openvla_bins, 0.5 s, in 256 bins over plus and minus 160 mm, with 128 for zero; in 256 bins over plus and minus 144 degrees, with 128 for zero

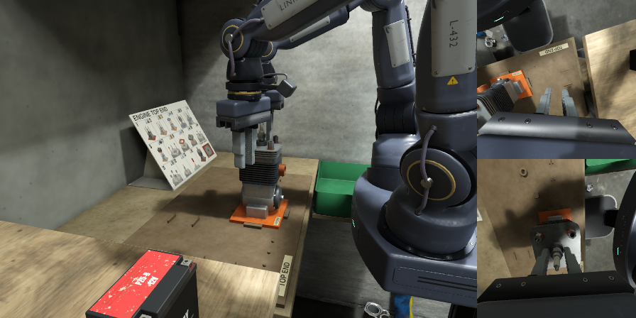R 63 -66 834, 1 95 31, 94 9 -32, 31. L 12 2 608, 1 95 31, -63 25 -74, 21. Base. Camera 1242, -1 -95 -31

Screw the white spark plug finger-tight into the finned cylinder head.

128 128 128 128 112 123 22 128 128 128 128 128 128 49 128 128 128
